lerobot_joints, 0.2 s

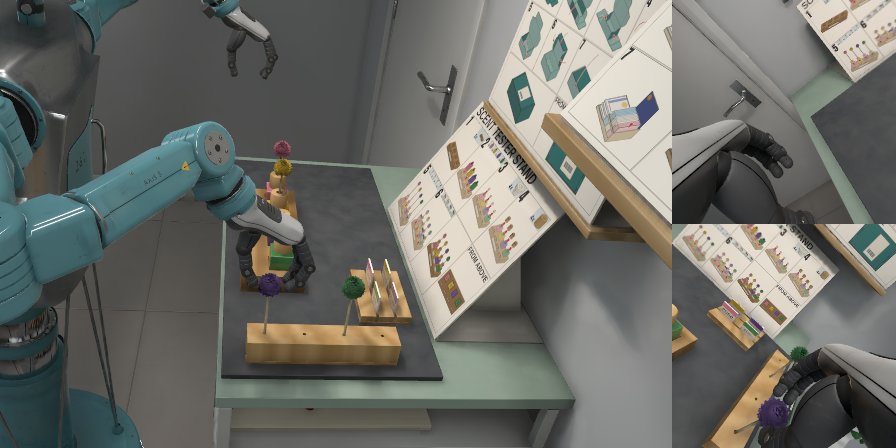R joints 113 79 -96 133 67 -73 58, 449 -304 152, 0 0 -100, 100 1 0, 35, tips 15 23 124, 24 72 125, 7 74 125. L joints 106 87 -74 131 76 -85 53, 423 372 213, -1 0 -100, -99 -17 1, 50, tips 15 -14 124, 24 -79 125, 6 -79 125. Torso joints 269. Base. Camera 376 -1062 715, 17 84 -52, 98 -12 13
{"right_j1.pos": 113.3, "right_j2.pos": 78.5, "right_j3.pos": -96.3, "right_j4.pos": 133.4, "right_j5.pos": 66.6, "right_j6.pos": -72.7, "right_j7.pos": 58.4, "right_grip.pos": 36, "right_thumb_x.pos": 15.1, "right_thumb_y.pos": 23.0, "right_thumb_z.pos": 123.7, "right_index_x.pos": 23.6, "right_index_y.pos": 71.9, "right_index_z.pos": 124.9, "right_middle_x.pos": 6.6, "right_middle_y.pos": 73.6, "right_middle_z.pos": 125.0, "left_j1.pos": 106.2, "left_j2.pos": 87.4, "left_j3.pos": -74.2, "left_j4.pos": 131.3, "left_j5.pos": 75.9, "left_j6.pos": -85.1, "left_j7.pos": 52.9, "left_grip.pos": 52, "left_thumb_x.pos": 15.5, "left_thumb_y.pos": -14.3, "left_thumb_z.pos": 124.4, "left_index_x.pos": 23.8, "left_index_y.pos": -79.4, "left_index_z.pos": 125.3, "left_middle_x.pos": 5.9, "left_middle_y.pos": -79.0, "left_middle_z.pos": 125.5, "t1.pos": 269.3, "forward.pos": 0.0, "left.pos": 0.0, "turn_left.pos": 0.0}

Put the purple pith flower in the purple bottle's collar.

{"right_j1.pos": 112.7, "right_j2.pos": 78.6, "right_j3.pos": -96.6, "right_j4.pos": 133.5, "right_j5.pos": 65.8, "right_j6.pos": -72.2, "right_j7.pos": 58.7, "right_grip.pos": 34, "right_thumb_x.pos": 15.0, "right_thumb_y.pos": 23.4, "right_thumb_z.pos": 123.5, "right_index_x.pos": 23.6, "right_index_y.pos": 71.7, "right_index_z.pos": 124.9, "right_middle_x.pos": 6.5, "right_middle_y.pos": 72.5, "right_middle_z.pos": 125.4, "left_j1.pos": 106.2, "left_j2.pos": 87.4, "left_j3.pos": -74.2, "left_j4.pos": 131.3, "left_j5.pos": 75.9, "left_j6.pos": -85.1, "left_j7.pos": 52.9, "left_grip.pos": 52, "left_thumb_x.pos": 15.6, "left_thumb_y.pos": -14.1, "left_thumb_z.pos": 124.3, "left_index_x.pos": 23.9, "left_index_y.pos": -79.6, "left_index_z.pos": 125.3, "left_middle_x.pos": 5.8, "left_middle_y.pos": -78.5, "left_middle_z.pos": 125.4, "t1.pos": 269.3, "forward.pos": 0.0, "left.pos": 0.0, "turn_left.pos": 0.0}
